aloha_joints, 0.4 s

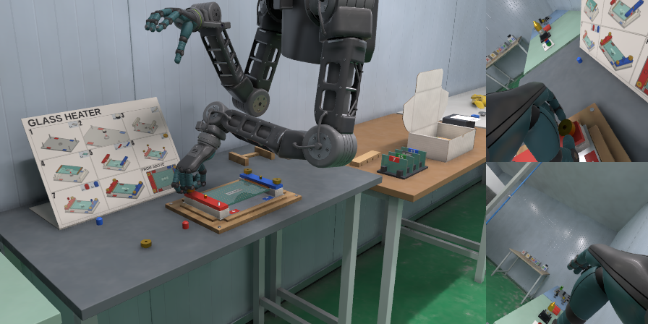R joints 10 6 -27 141 28 -64 -6, 419 41 449, 46 54 -70, 44 54 71, 96, tips 15 -12 123, 21 106 124, 4 106 125, -13 107 122. L joints 5 14 -54 106 -24 -95 85, 380 59 49, -1 -1 -100, -84 -55 1, 14, tips 16 -26 107, 17 -67 108, 7 -44 74, -10 -41 66. Torso joints 526. Base. Camera 528 1296 546, -22 -92 -31, -97 23 0
[0.084, 0.251, -0.948, 1.854, -0.424, -1.665, 1.492, 0.15, 0.016, -0.026, 0.107, 0.017, -0.067, 0.108, 0.007, -0.044, 0.074, -0.010, -0.041, 0.066, 0.179, 0.107, -0.476, 2.466, 0.484, -1.123, -0.102, 1.00, 0.015, -0.012, 0.123, 0.021, 0.106, 0.124, 0.004, 0.106, 0.125, -0.013, 0.107, 0.122, 0.526, 0.000, 0.000, 0.000]

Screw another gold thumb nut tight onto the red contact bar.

[0.086, 0.158, -0.925, 1.784, -0.488, -1.791, 1.612, 0.14, 0.017, -0.027, 0.106, 0.017, -0.067, 0.108, 0.007, -0.044, 0.073, -0.010, -0.041, 0.065, 0.180, 0.107, -0.476, 2.466, 0.485, -1.124, -0.102, 1.00, 0.015, -0.012, 0.123, 0.021, 0.106, 0.124, 0.004, 0.106, 0.125, -0.013, 0.107, 0.122, 0.526, 0.000, 0.000, 0.000]
